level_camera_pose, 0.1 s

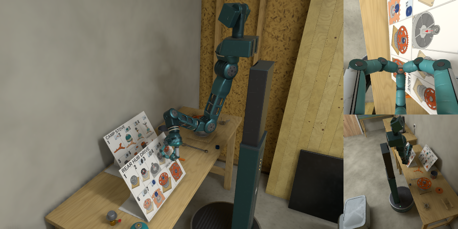R -28 804 1148, -20 97 -15, -52 2 85, 13, tips 0 -15 135, 12 7 135, -13 7 135. Base. Camera 996, -1 42 91, 100 2 0
R493701537480597485448502585013t500500500i500500500m500500500 B500500500

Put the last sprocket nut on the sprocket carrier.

R488692544473595483461505592000t500503498i494496496m506496496
